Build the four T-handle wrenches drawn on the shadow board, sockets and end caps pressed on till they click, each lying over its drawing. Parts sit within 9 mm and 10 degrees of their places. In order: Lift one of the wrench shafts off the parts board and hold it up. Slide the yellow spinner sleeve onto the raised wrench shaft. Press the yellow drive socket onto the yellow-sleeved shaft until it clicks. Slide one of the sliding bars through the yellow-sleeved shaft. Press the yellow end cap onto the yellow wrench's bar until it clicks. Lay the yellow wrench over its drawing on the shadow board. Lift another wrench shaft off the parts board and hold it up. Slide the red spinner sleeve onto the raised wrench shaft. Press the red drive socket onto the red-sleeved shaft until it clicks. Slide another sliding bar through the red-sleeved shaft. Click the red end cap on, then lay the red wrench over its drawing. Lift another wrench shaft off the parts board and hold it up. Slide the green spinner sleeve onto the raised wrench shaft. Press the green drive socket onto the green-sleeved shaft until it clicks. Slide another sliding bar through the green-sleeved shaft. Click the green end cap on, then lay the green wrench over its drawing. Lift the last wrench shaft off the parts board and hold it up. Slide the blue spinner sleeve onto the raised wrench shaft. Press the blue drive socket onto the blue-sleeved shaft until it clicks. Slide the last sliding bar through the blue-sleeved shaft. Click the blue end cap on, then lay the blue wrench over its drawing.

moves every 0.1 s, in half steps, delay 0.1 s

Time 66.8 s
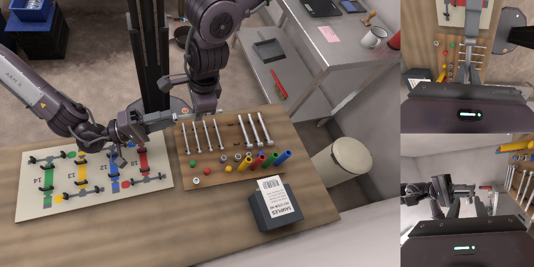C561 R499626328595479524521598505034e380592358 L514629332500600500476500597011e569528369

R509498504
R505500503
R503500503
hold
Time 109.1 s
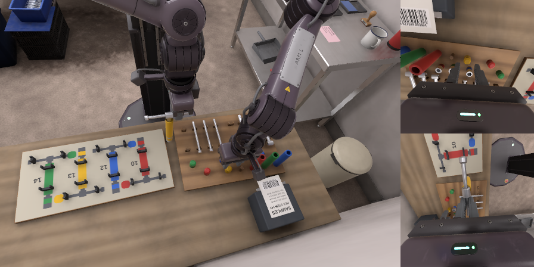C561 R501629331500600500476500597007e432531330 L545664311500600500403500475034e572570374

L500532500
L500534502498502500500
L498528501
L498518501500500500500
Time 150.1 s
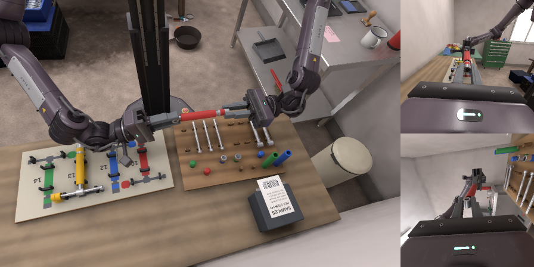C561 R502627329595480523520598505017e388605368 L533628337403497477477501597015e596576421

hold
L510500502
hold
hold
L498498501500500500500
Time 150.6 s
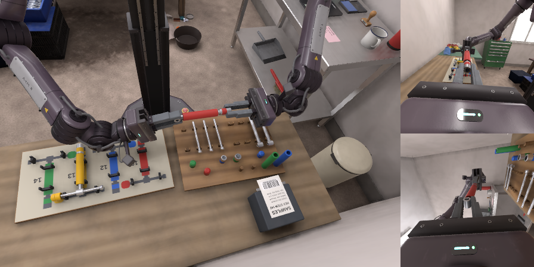C561 R503627329595480523520598505017e389605368 L534628337403497476476501597015e596575421

hold
hold
hold
L498498501
hold
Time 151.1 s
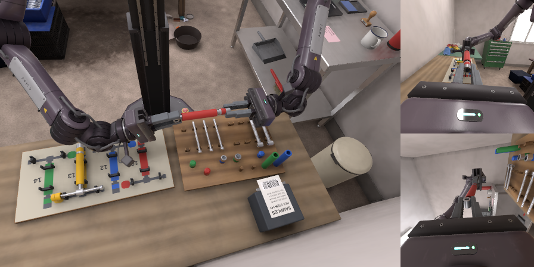C561 R503626329595480523520598505017e389605368 L533628337403497477477501597015e596576421

hold
hold
hold
L500498502500500500512
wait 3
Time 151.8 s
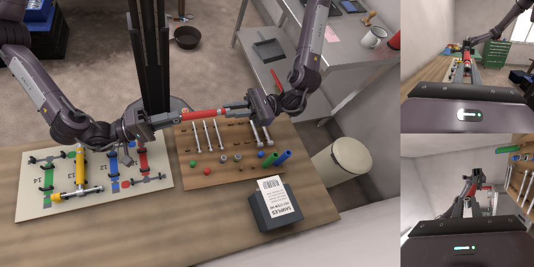C561 R502626329595479523520598505017e389605368 L533628337403497477476500597018e596576421

hold
L497498503
L515500506500500498500
L545502511
L552506513505494495500
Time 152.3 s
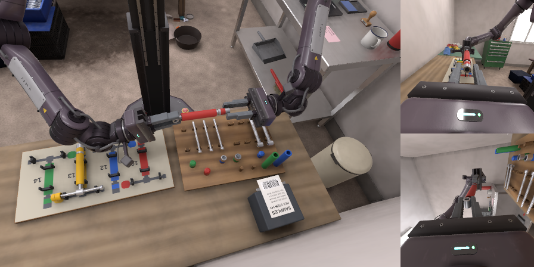C561 R502627329595479524520598505017e389605368 L534628337403497477477500597027e596575421

L537512509515488491500
R497498503499500506500 L508520502525480483495
R493498502495500521500 L482528491537470476500
R486500499491500539500 L466534488544464472500
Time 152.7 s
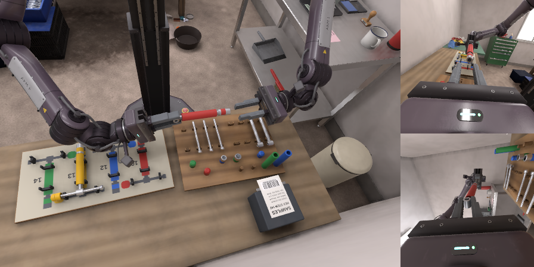C561 R503627329595480524519598505017e388604368 L543631339405505470470494595027e598572427

R482502498487500554500 L464538487546460470500
R478502497484500566500 L466540488549460469500
R476502496482498572500 L468540488551460469500
R475502494482498572500 L469542490551460467500
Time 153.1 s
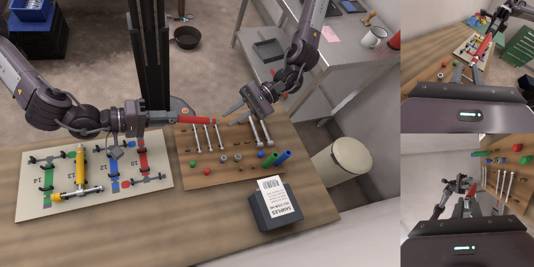C561 R499628329594524523476597494017e379597365 L536640335423541452439472574022e600568434

R473502493482500572500 L471542493551460467500
R470500495482500572500 L472538495549460469500
R468496494483500570500e562440416 L471536499549460467500e474548420
R470494495485500562500e564420417 L471536499549458467500
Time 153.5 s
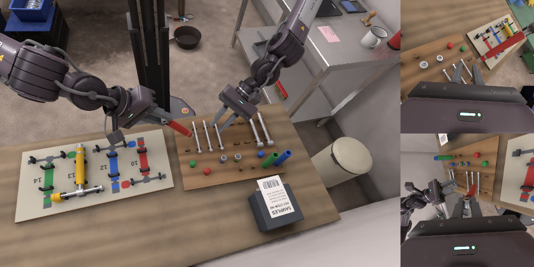C561 R494629327570569518433572484017e384586350 L530648334447571454416466543022e598573427

R474494496487500552500e563416429 L471536499549460467500
R480496497491500539500e554422447 L470534503549462469500
R486494499494500525500e540436464 L470528503546464472500e419514359
R487494501497500514500e523458481 L474524504539468475500e426486373
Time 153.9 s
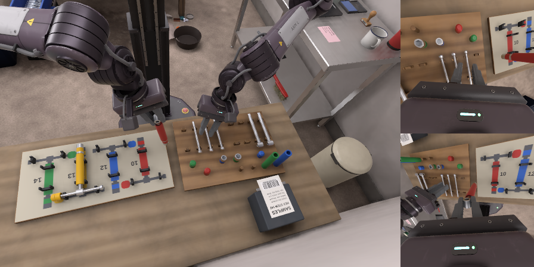C561 R488628325529595507407530477017e396569335 L523657333482596478402482500022e586585402

R493496502499500506500e510482492 L483522504530476478500e435480404
L488524505520484486500e455484440
R501498504 L497526505e478488470
L501520504e493490488
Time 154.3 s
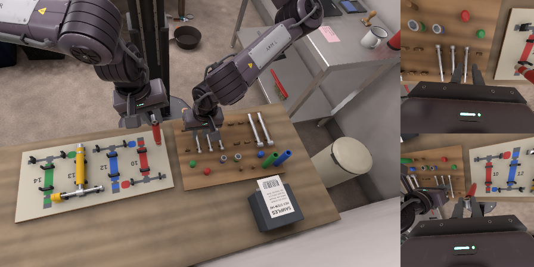C561 R486628325523597506406524477017e399563333 L518663333500600499402499479022e573581382

hold
L500500502
hold
hold
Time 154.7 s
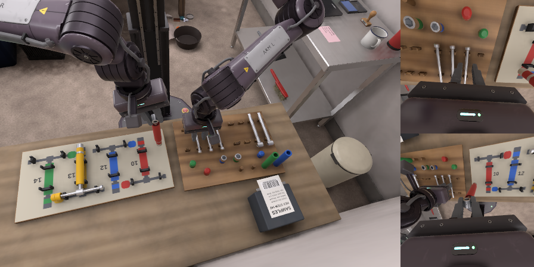C561 R487628325523597506406524477017e399563333 L519666334500600500402500478022e572580380

hold
L501516502e494498492
L501532502502500499500e493494488
L501536502e490498489
